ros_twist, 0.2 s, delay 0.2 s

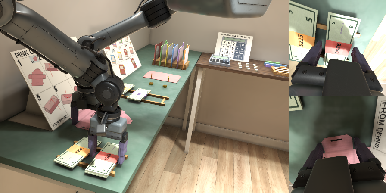R 384 127 12, 0 0 -100, 92 38 0, 86. L 165 227 29, -1 0 -100, -92 -40 0, 82. Base. Camera -310 694 489, 56 -74 -37, -77 -63 9

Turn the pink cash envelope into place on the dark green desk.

right_twist: {linear: {x: 0.000, y: 0.000, z: 0.000}, angular: {x: 0.00, y: -0.02, z: 0.00}}
right_gripper: {position: 0.069}
left_twist: {linear: {x: -0.001, y: 0.000, z: 0.021}, angular: {x: 0.00, y: 0.00, z: 0.00}}
left_gripper: {position: 0.082}
cmd_vel: {linear: {x: 0.000, y: 0.000}, angular: {z: 0.00}}
